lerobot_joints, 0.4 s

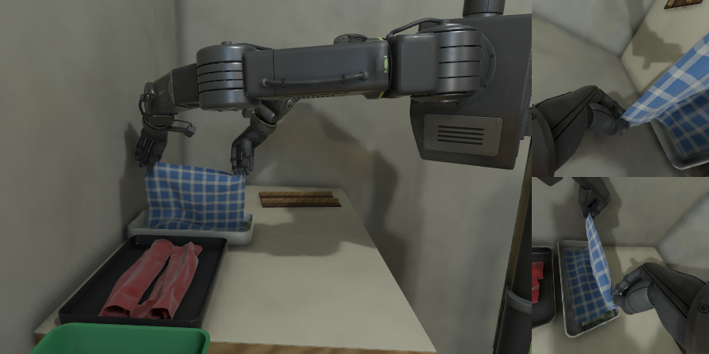R joints 102 4 -114 91 68 -65 118, 525 88 162, -7 24 -97, 95 -28 -14, 0, tips 15 40 102, 19 47 105, 3 43 103, -11 42 102, -23 44 92. L joints 85 34 -94 61 87 -41 -27, 713 206 167, 26 22 -94, -65 76 0, 0, tips 13 -35 105, 20 -42 106, 2 -42 106, -10 -38 103, -23 -40 92. Torso joints 796. Base. Camera -33 826 373, 53 -81 -24, -83 -55 2
{"right_j1.pos": 101.5, "right_j2.pos": 3.8, "right_j3.pos": -114.2, "right_j4.pos": 91.3, "right_j5.pos": 67.8, "right_j6.pos": -65.3, "right_j7.pos": 117.9, "right_grip.pos": 0, "right_thumb_x.pos": 15.1, "right_thumb_y.pos": 39.6, "right_thumb_z.pos": 101.7, "right_index_x.pos": 18.7, "right_index_y.pos": 47.2, "right_index_z.pos": 105.1, "right_middle_x.pos": 3.2, "right_middle_y.pos": 43.3, "right_middle_z.pos": 103.0, "right_ring_x.pos": -10.8, "right_ring_y.pos": 41.9, "right_ring_z.pos": 102.0, "right_little_x.pos": -22.7, "right_little_y.pos": 43.8, "right_little_z.pos": 92.1, "left_j1.pos": 84.9, "left_j2.pos": 33.7, "left_j3.pos": -93.7, "left_j4.pos": 61.3, "left_j5.pos": 86.8, "left_j6.pos": -40.7, "left_j7.pos": -27.5, "left_grip.pos": 0, "left_thumb_x.pos": 12.7, "left_thumb_y.pos": -35.4, "left_thumb_z.pos": 104.7, "left_index_x.pos": 20.3, "left_index_y.pos": -42.4, "left_index_z.pos": 105.7, "left_middle_x.pos": 2.3, "left_middle_y.pos": -41.6, "left_middle_z.pos": 106.5, "left_ring_x.pos": -10.4, "left_ring_y.pos": -38.3, "left_ring_z.pos": 102.6, "left_little_x.pos": -23.1, "left_little_y.pos": -40.1, "left_little_z.pos": 92.0, "t1.pos": 795.6, "forward.pos": 0.0, "left.pos": 0.0, "turn_left.pos": 0.0}

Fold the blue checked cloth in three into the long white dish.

{"right_j1.pos": 99.9, "right_j2.pos": 2.2, "right_j3.pos": -114.7, "right_j4.pos": 90.5, "right_j5.pos": 66.3, "right_j6.pos": -65.2, "right_j7.pos": 119.5, "right_grip.pos": 0, "right_thumb_x.pos": 15.3, "right_thumb_y.pos": 50.5, "right_thumb_z.pos": 95.6, "right_index_x.pos": 16.8, "right_index_y.pos": 37.2, "right_index_z.pos": 100.7, "right_middle_x.pos": 3.2, "right_middle_y.pos": 42.8, "right_middle_z.pos": 103.0, "right_ring_x.pos": -10.9, "right_ring_y.pos": 41.9, "right_ring_z.pos": 102.0, "right_little_x.pos": -22.6, "right_little_y.pos": 43.8, "right_little_z.pos": 92.2, "left_j1.pos": 83.4, "left_j2.pos": 35.1, "left_j3.pos": -93.7, "left_j4.pos": 62.2, "left_j5.pos": 86.4, "left_j6.pos": -39.4, "left_j7.pos": -27.8, "left_grip.pos": 0, "left_thumb_x.pos": 15.4, "left_thumb_y.pos": -57.6, "left_thumb_z.pos": 94.7, "left_index_x.pos": 16.4, "left_index_y.pos": -29.1, "left_index_z.pos": 99.7, "left_middle_x.pos": 4.2, "left_middle_y.pos": -33.4, "left_middle_z.pos": 102.2, "left_ring_x.pos": -10.4, "left_ring_y.pos": -38.7, "left_ring_z.pos": 102.6, "left_little_x.pos": -23.1, "left_little_y.pos": -40.0, "left_little_z.pos": 92.0, "t1.pos": 795.6, "forward.pos": 0.0, "left.pos": -0.2, "turn_left.pos": 0.0}
